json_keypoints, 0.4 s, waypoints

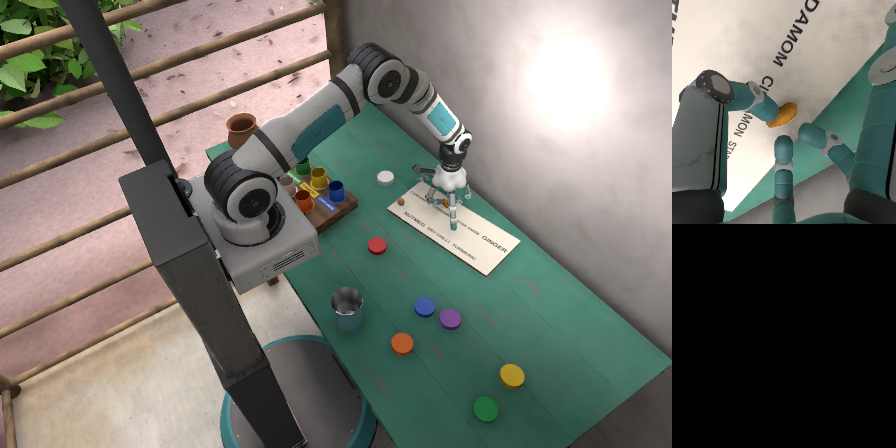R 663 36 27, -1 0 -100, 98 -19 -1, 27, tips 0 -21 133, 110 -36 131, 13 17 133, -13 17 133, -113 -37 129. Base. Camera -66 -694 1123, 28 59 -76, 86 -51 -9
{"arm": {"points": [663.6, 36.1, 146.8, 639.9, 40.7, 27.0, 685.8, 31.8, 26.7], "thumb": [0.0, -21.3, 132.7], "index": [110.4, -35.9, 131.5], "middle": [12.6, 17.3, 132.6], "ring": [-12.7, 17.2, 132.7], "little": [-112.9, -36.5, 129.2]}, "base": [0.0, 0.0, 0.000]}

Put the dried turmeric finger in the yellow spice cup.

{"arm": {"points": [663.0, 35.9, 134.7, 647.0, 39.1, 14.7, 678.9, 32.9, 14.7], "thumb": [0.0, -13.2, 132.7], "index": [112.3, -36.8, 129.5], "middle": [8.2, 11.3, 132.8], "ring": [-8.2, 11.2, 132.8], "little": [-113.3, -36.9, 128.8]}, "base": [0.0, -0.1, 0.000]}
